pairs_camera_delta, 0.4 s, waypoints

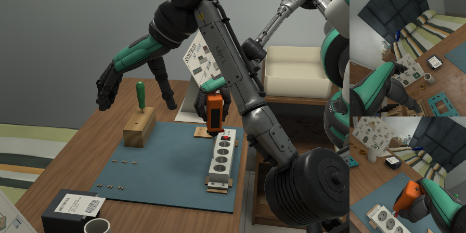R 108 0 1218, -6 95 30, -100 -4 -9, 36, tips 17 14 124, 24 65 125, 7 65 125, -10 43 56, -22 42 51. L -63 -27 747, 3 89 46, 98 7 -19, 96, tips 15 12 123, 21 -106 124, 4 -106 125, -13 -107 122, -28 -104 102. Base. Camera 775, -3 -89 -45

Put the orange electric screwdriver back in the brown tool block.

R: position x=+11 y=-42 z=+72 rotation rx=+0.3 ry=+1.1 rz=+0.3 grip=-15 thumb thumb_x=-1 thumb_y=+38 thumb_z=-10 index index_x=-3 index_y=-21 index_z=-9 middle middle_x=-1 middle_y=-19 middle_z=-9 ring ring_x=+0 ring_y=-1 ring_z=+0 little little_x=+1 little_y=+0 little_z=+0 | L: position x=+0 y=+0 z=+0 rotation rx=-0.1 ry=+0.0 rz=+0.0 | base forward=+0 left=+0 turn_left=+0.0
